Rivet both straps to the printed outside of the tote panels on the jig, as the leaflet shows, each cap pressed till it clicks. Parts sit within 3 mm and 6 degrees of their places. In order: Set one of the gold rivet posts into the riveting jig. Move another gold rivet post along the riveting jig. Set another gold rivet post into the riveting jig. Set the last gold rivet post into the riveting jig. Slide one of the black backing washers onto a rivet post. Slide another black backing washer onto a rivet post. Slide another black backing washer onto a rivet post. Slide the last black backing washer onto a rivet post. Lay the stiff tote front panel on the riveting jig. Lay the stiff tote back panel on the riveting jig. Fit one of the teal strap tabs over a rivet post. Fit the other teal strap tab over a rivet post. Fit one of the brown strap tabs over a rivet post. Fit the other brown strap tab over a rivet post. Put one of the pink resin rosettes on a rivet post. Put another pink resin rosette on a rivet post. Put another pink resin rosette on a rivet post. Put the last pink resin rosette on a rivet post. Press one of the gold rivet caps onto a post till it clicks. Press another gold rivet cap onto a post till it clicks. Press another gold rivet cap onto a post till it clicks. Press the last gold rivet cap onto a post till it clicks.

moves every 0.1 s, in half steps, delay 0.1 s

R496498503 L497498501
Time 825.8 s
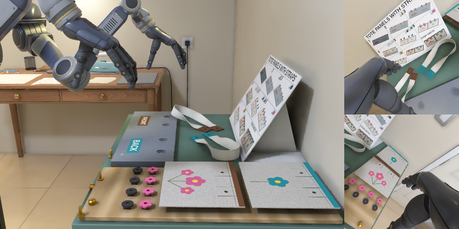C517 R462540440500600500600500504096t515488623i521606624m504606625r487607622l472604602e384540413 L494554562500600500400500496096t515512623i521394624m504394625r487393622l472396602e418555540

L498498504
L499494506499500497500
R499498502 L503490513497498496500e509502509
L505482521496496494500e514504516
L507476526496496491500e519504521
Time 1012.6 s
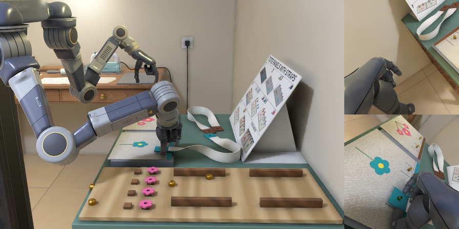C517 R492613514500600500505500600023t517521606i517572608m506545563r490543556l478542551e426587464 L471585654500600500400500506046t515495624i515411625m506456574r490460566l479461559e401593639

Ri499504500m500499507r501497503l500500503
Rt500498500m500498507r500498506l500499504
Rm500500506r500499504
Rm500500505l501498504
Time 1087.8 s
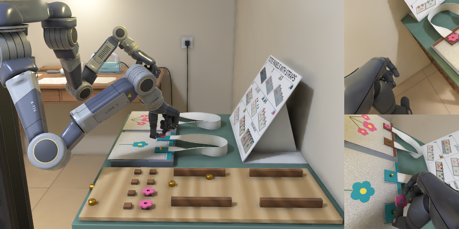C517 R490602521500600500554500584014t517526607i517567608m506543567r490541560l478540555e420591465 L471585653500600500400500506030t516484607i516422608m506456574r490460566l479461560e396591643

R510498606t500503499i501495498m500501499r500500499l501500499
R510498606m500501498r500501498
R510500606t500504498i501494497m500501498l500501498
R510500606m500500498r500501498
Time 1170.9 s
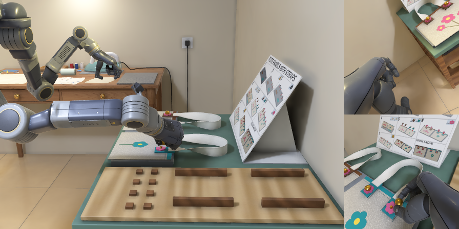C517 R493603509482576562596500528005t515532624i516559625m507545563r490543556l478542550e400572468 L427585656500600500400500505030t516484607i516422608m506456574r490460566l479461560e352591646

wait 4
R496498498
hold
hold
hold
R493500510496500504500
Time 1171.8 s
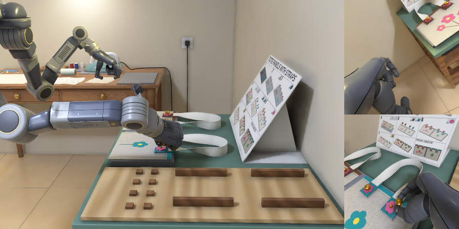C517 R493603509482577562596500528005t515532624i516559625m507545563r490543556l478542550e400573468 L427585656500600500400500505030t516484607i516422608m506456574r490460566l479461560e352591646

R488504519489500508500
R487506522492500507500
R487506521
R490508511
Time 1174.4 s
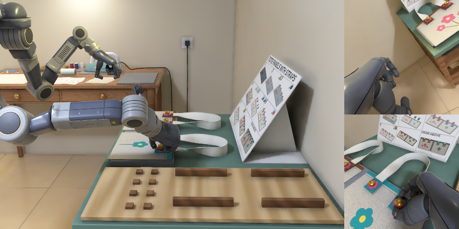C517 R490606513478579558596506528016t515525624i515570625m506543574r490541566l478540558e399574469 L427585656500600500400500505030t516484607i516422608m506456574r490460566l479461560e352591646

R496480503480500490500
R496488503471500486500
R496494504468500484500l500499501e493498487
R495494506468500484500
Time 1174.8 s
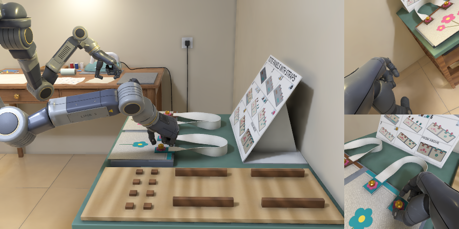C517 R490603513485588545596503527016t515525624i515570625m506543574r490540566l479540559e398575468 L427585656500600500400500505030t516484607i516422608m506456574r490460566l479461560e352591646

R495494506468500484500
R495496506468500484500
R494496504467500486500
R494496504469500487500
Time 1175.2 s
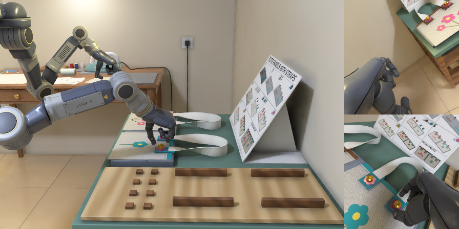C517 R490602514497598522596497527016t515525624i515570625m506543574r490540566l479539560e397574466 L427585656500600500400500505030t516484607i516422608m506456574r490460566l479461560e352591646

R496496504475500488500
R496498504482500491500
R497498501491500496500
hold
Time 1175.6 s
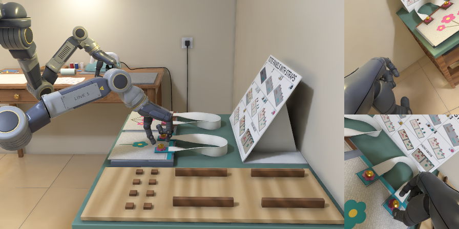C517 R489602514505600504596494527016t515525624i515570625m506543574r490540566l479539560e397574466 L427585656500600500400500505030t516484607i516422608m506456574r490460566l479461560e352591646

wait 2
Rt500504500i500496500
Rt500505500
R500500500i500496500
Rt500504500i500495500
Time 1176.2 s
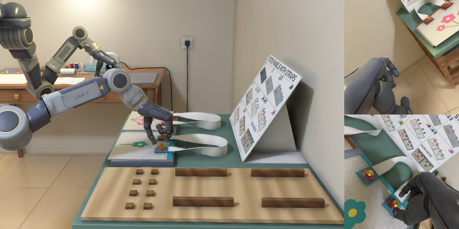C517 R489602514506600501596494528012t515528624i515567625m506543574r490540566l479539560e397574466 L427585656500600500400500505030t516484607i516422608m506456574r490460566l479461560e352591646

R498498499t500504500
Rt500504500i500495500
Rt500504500i501495500
Rt500504500i501495500
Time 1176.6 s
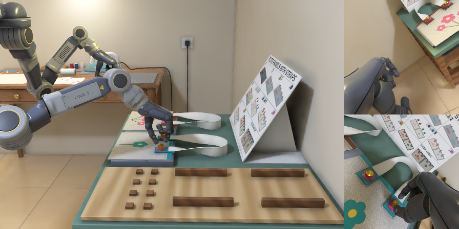C517 R489602514506600501596494528005t515533624i515562625m506543574r490540566l479539560e397574466 L427585656500600500400500505030t516484607i516422608m506456574r490460566l479461560e352591646

Rt500504500i501495500
Rt499504500i500495500
Rt499504500i500495500
Rt500504500i501495500
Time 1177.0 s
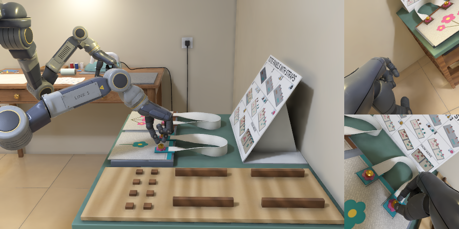C517 R489602514506600501596494528000t515538624i516556626m506543574r490540566l479539560e397574466 L427585656500600500400500505030t516484607i516422608m506456574r490460566l479461560e352591646

R498500499t500502500i500497500
R498506499t501509497i502490497m500500499r500500499l500500499
R498510499t503521492i504479491m500500497r500500497l501500497
R496514498t503524490i504477489
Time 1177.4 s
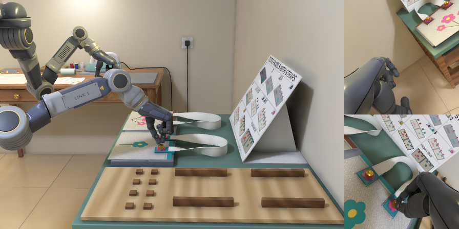C517 R490603514506600502596494527000t515540625i517551626m506543574r490540566l478539560e397575466 L427585656500600500400500505030t516484607i516422608m506456574r490460566l479461560e352591646

R496520498t503524490i504477489m500500497r500500497l501501497
R498526499t502518493i503482493m500500497r500500497l501500497
R498532499t502512495i502488495m500500497l500500498
R499534497t501508498i500493498r500501499l500501499
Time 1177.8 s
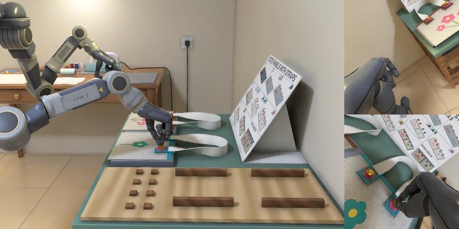C517 R489603514507600502596492527000t514541624i517550625m506543570r490540562l479539556e397575466 L427585657500600500400500505030t516484607i516422608m506456574r490460566l479461560e352591646

R497534496l500501500
R497536496m500500501r500501501l500500501
hold
R498536495l500500501
Rm500500501r500500501
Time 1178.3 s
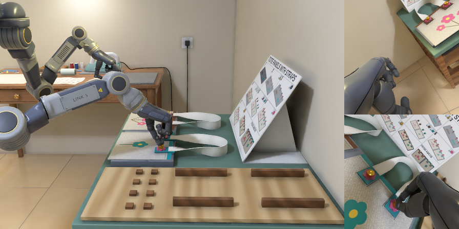C517 R489603515508600502596492528000t513541625i517550625m506543569r490541562l479540556e397576467 L426585657501600500400501505030t516484607i516422608m506456574r490460566l479461560e352591646

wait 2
R496508494t503506497i501495498m500500501l500500501e501496494
R495478493t502498499i500504500m500500502r500500502e508486488
R493434492499496502500t502488500i499512500m500500503l500500502e514474485
R487400491500490500500t501496500i499505500m500500503r500500502e520460483
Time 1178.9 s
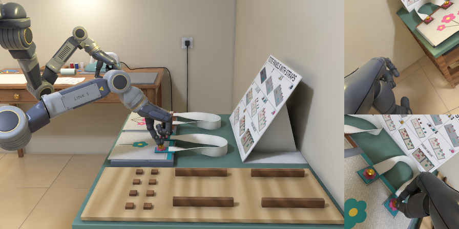C517 R489602514506600501596494528000t514540624i517552625m506543571r490541563l478540557e397574465 L427586656500600500400500505030t516484607i516422608m506456574r490460566l479461560e352591646

R482406487500478500500t500491500i498510500r500500502e515458479
R483430480499468502500t500486500i499514500l500500501
R487460476499464502500t500478500i499522500
R490484475499464502500t500480500i500520500
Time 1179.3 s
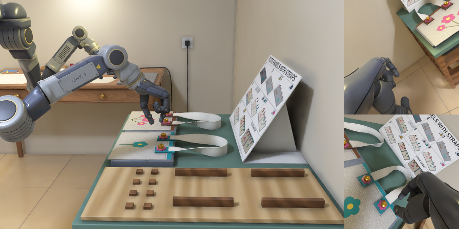C517 R486583511505600501590495542010t515529624i515565625m506543574r490541565l478540558e401566461 L427585657500600500400500505030t516484607i516422608m506456574r490460566l479461560e352591646

R490496475499462502500t500488500l501499501
R489498477498462504500
R489500477496462503500
R489500477497462501500
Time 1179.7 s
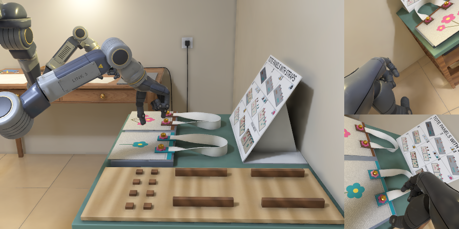C517 R484581506503600501575497567039t515510624i515584625m506543574r490541566l479539560e401563458 L427585656500600500400500505030t516484607i516422608m506456574r490460566l479461560e352591646

R487500476499464502500
R487498476499464502500
R489498477499462502500
R490500479499464502500
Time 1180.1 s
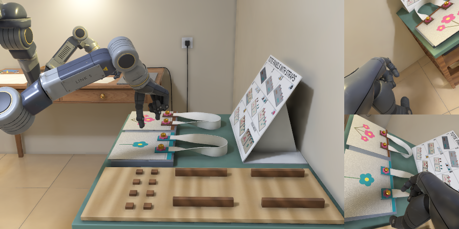C517 R482581501502600501552499585040t515509624i515584625m506543574r490541566l479539560e402560458 L427585656500600500400500505030t516484607i516422608m506456574r490460566l479461560e352591646

R491500482497472501500
R493498487497480501500
R495498493499490502500
hold
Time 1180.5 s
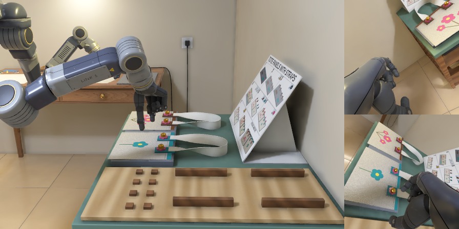C517 R481581497501600499532500595040t515509624i515584625m506543574r490541566l479539560e405556459 L427585656500600500400500505030t516484607i516422608m506456574r490460566l479461560e352591646

R498500499500500500500
hold
hold
hold
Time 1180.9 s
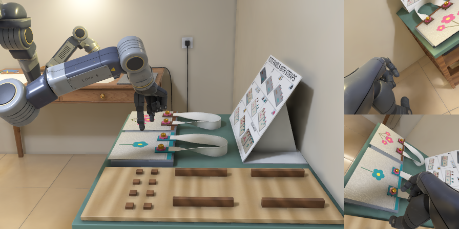C517 R481581496500600500531500595040t515509624i515584625m506543574r490541566l479539560e405556459 L427585656500600500400500505030t516484607i516422608m506456574r490460566l479461560e352591646

hold
hold
hold
hold
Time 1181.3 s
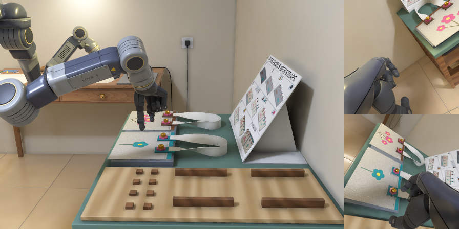C517 R481581496500600499531500595040t515509624i515584625m506543574r490541566l479539560e405556459 L427585656500600500400500505030t516484607i516422608m506456574r490460566l479461560e352591646

done
